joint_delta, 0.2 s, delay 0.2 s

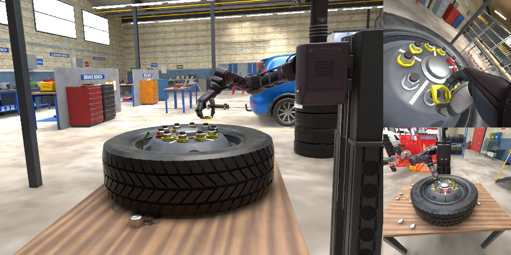R joints 63 50 -61 117 61 -71 28, 492 -108 277, -1 1 -100, 83 56 0, 37, tips 12 13 104, 20 63 105, 5 63 105, -8 35 48, -18 35 44. Torso joints 697. Base. Camera 328 1260 463, 17 -97 -17, -99 -16 -3

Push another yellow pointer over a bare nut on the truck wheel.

R493483491483487514489485t501509499i500495499m500495499r500499501l500499501 B500500500
